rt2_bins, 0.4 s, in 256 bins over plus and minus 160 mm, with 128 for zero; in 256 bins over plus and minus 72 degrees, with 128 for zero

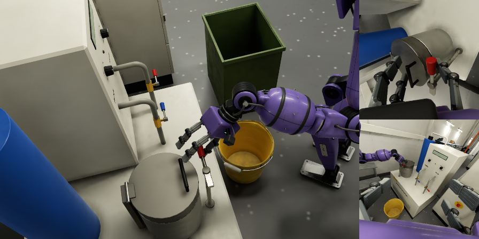R 557 -119 1167, 4 95 -31, 100 -3 5, 128. L 385 675 790, 40 57 -71, -42 -58 -70, 80. Camera 39 1101 1701, 40 -45 -80, -83 -54 -12

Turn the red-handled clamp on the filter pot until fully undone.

0 128 128 128 128 128 128 0 113 114 131 128 128 127 99
